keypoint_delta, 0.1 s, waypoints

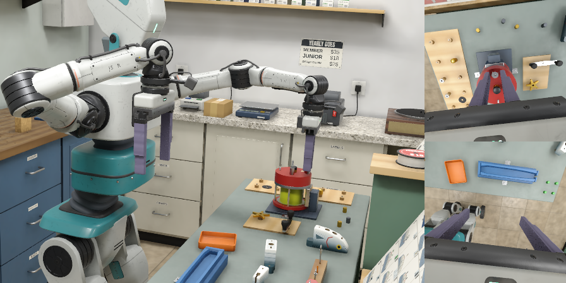R -119 383 1358, 0 100 0, -33 0 -94, 128. L 331 502 1825, 0 100 0, -27 0 -96, 26. Base. Camera 654, 1 23 97, 100 -5 0

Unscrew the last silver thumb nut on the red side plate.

R500500499500499502500501502 L500511500505500517495500483 B500500500
